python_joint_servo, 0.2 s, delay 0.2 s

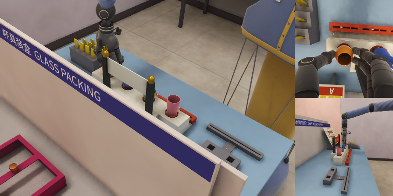R joints 105 46 -118 98 -72 8 35, 789 -348 120, -1 1 -100, -27 96 1, 44, tips 0 -34 177, 15 32 178, -15 33 178. Torso joints 694. Base. Camera 1329 680 942, -45 -61 -65, -83 56 6
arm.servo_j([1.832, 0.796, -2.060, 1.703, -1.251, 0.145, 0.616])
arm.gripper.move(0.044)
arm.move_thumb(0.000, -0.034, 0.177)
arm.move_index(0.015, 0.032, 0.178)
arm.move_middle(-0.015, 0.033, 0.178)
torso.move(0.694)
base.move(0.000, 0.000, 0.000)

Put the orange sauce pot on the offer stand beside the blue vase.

arm.servo_j([1.820, 0.795, -2.061, 1.698, -1.242, 0.137, 0.614])
arm.gripper.move(0.029)
arm.move_thumb(0.000, -0.025, 0.175)
arm.move_index(0.015, 0.026, 0.177)
arm.move_middle(-0.015, 0.026, 0.177)
